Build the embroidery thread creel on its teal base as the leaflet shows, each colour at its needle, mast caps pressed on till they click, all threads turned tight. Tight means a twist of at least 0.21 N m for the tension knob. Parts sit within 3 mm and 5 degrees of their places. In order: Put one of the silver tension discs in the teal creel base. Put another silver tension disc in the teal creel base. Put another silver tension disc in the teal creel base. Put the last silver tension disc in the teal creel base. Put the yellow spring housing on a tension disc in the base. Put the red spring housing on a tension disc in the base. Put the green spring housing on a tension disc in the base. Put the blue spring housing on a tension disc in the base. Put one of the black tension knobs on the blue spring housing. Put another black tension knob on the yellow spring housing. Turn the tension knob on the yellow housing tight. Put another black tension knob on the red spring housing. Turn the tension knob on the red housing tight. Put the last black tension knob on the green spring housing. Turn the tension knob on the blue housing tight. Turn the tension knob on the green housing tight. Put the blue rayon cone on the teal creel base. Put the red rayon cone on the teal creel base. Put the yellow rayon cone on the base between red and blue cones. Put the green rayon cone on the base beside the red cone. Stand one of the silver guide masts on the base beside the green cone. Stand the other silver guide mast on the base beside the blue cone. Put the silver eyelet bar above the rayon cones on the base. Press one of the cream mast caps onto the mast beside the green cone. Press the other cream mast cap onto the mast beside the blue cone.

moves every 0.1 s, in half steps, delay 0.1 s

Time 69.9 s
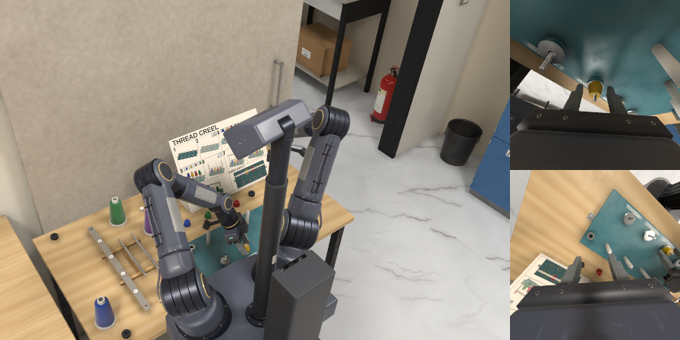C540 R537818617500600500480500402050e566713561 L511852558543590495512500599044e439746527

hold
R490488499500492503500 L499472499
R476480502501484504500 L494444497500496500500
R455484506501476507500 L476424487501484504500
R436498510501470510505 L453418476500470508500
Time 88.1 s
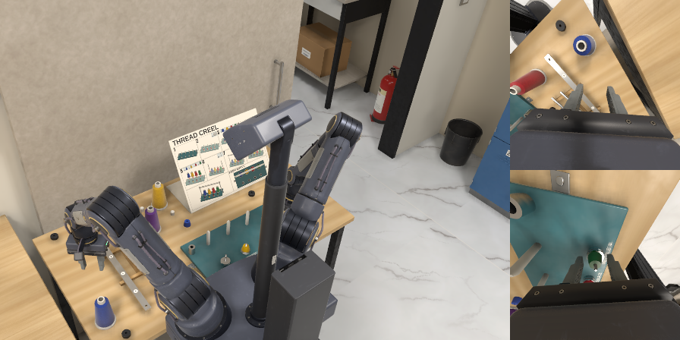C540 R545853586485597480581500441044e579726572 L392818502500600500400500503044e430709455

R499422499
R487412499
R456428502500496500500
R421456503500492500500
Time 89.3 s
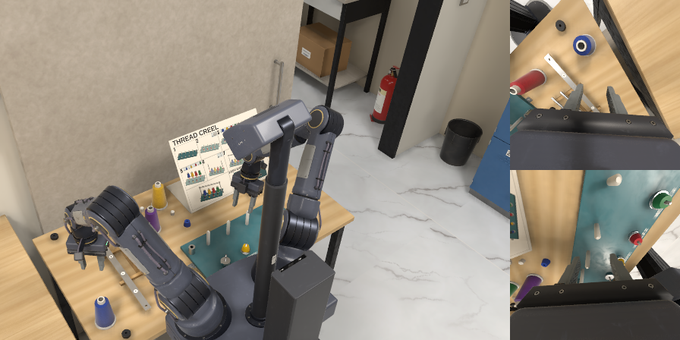C540 R502832589488597479587500451055e563723577 L392818502500600500400500503044e430709455

R397508505499492501500
R400510505500492503500
R400516505501492501500
R401520504501494501500
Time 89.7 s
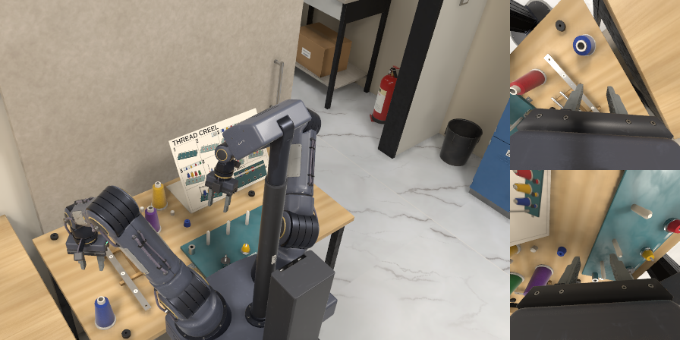C540 R480835590489597477590500456055e547731586 L392818502500600500400500503044e430709455

R402526505501494501500
R411532505500492500500
R435534503500494500500
R467530502501496501500
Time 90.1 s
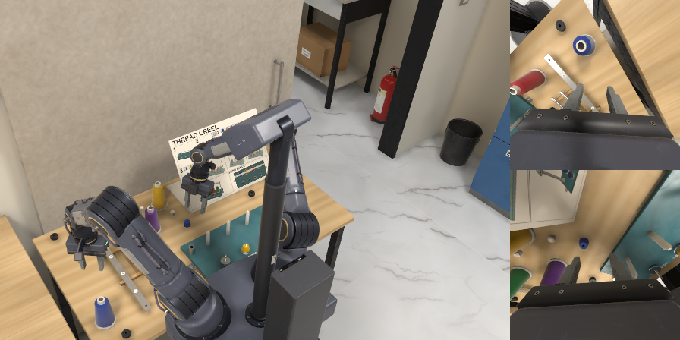C540 R459840591491597477592499461055e529742591 L392818502500600500400500503044e430709455

R486520500
R492512500
R496506501
R500504500
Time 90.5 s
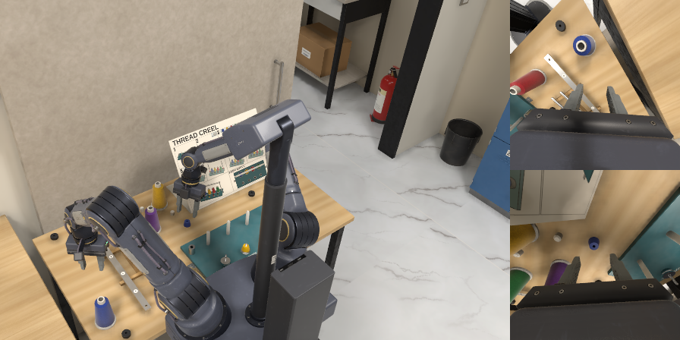C540 R453846592491597477593500463055e524747592 L392818502500600500400500503044e430709455

hold
hold
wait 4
R503498500
hold
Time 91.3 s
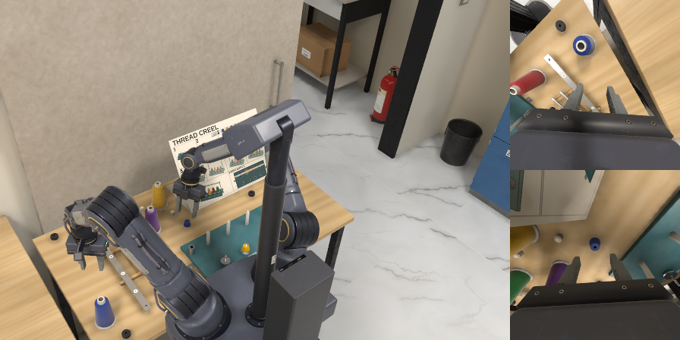C540 R453846592491597477593500463055e524747593 L392818502500600500400500503044e430709455

hold
hold
R503516497
R501536496500498500500
R501544496
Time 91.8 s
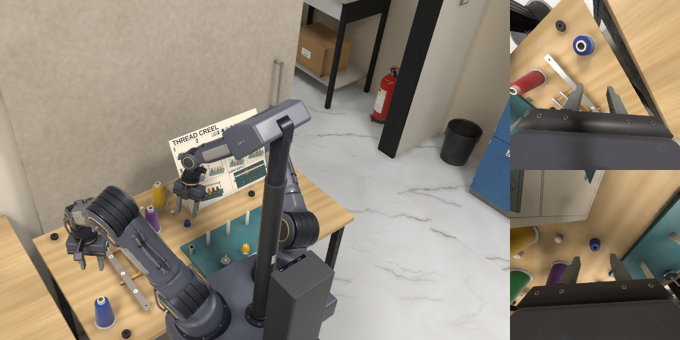C540 R453847592491597477593500463055e523748593 L392818502500600500400500503044e430709455

R501544499
R503540500
R501534499
R501520499
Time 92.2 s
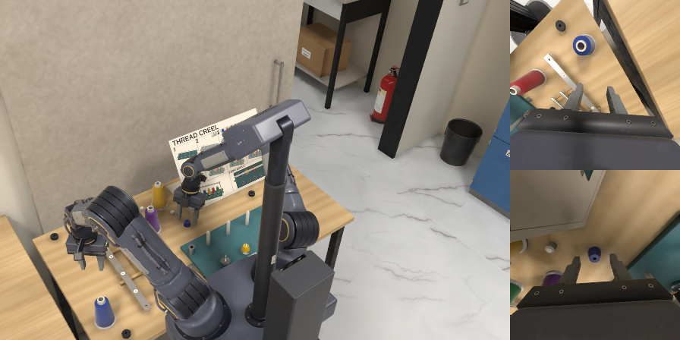C540 R453857591491597477593500464055e521753595 L392818502500600500400500503044e430709455

hold
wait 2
R501498499500500500460
R501498499500500500460
R500498500500500500460
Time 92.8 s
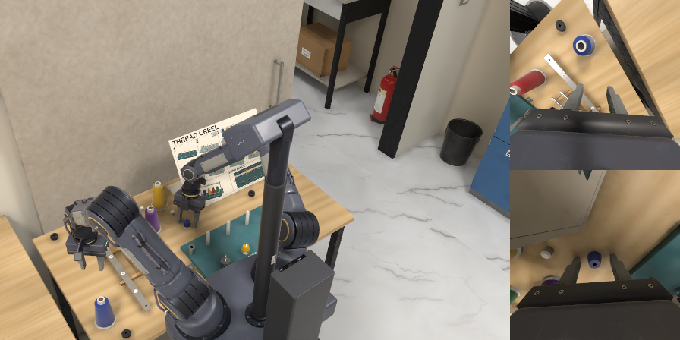C540 R453860591491597477593500464055e520755595 L392818502500600500400500503044e430709455

hold
hold
R501498499501500501473
hold
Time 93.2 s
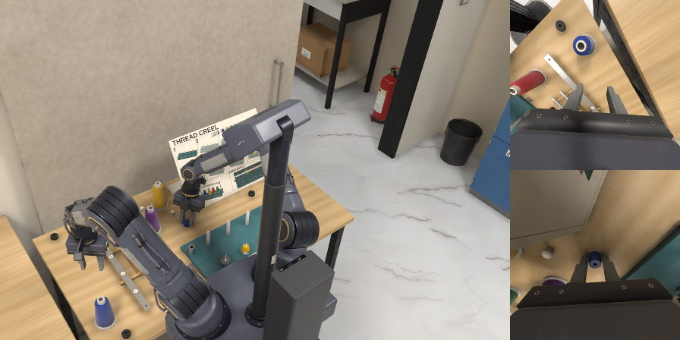C540 R453860591491597477593500464027e520755595 L392818502500600500400500503044e430709455

R503500500500500500500
R504486499
R503462497500496500500
R507436493500488500500
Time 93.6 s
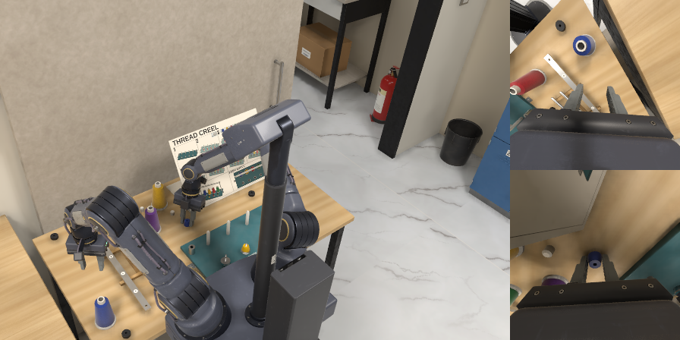C540 R454858591491597477593500464027e520754595 L392818502501600500400501503044e430709455

R515418484500474500500
R527412470500466500500
R538422456500462500500
R548438443499462499500
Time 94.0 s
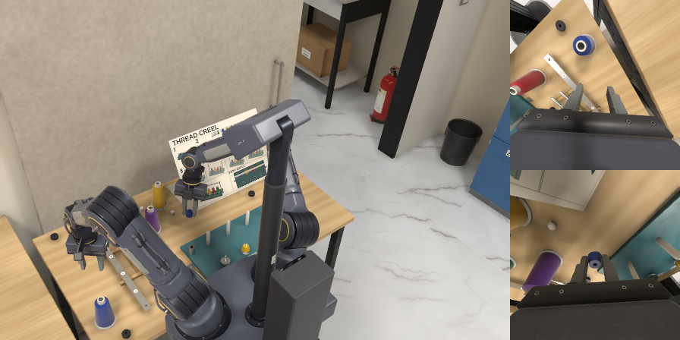C540 R457841587495597476598500483027e526744592 L392818502501600500400501503044e430709455

R556448435499462499500e541462484
R560458430499462499500
R562468429500464500500
R562476426500464500500
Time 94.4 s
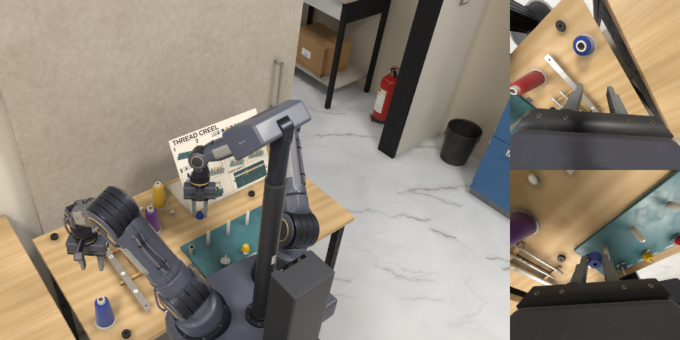C540 R469831573503597476599500511027e534735588 L392818502501600500400501503044e430709455

R563484425499462499500
R565490423499462499500
R566498425499462499500
R563514427497462500500
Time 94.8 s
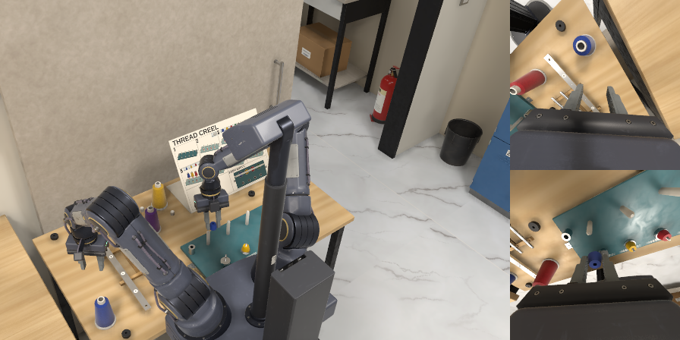C540 R482828557509597478593500538027e540728583 L392818502501600500400501503044e430709455

R556532435499464501500
R542540452500472500500
R524538473500482500500
R510530490500490500500
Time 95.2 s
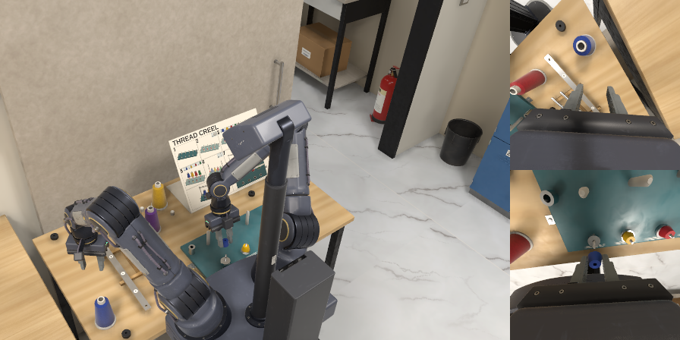C540 R493834545514597480581500559027e539727582 L392818502500600500400500503044e430709455

R504524496500494500500
R503516497
R501510499500498500500
R503504500
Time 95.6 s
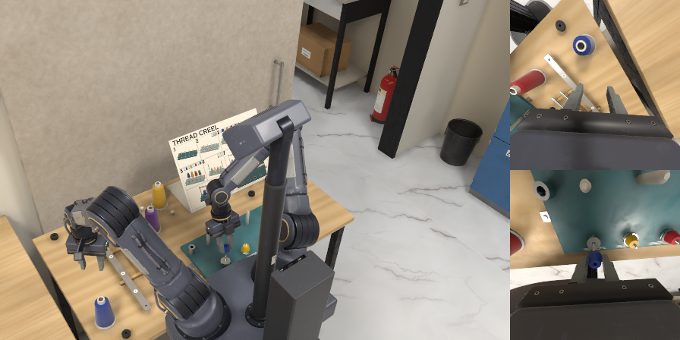C540 R493839544515597480579500562027e536730584 L392818502500600500400500503044e430709455

hold
R501500499
R501500499
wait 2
R501510496
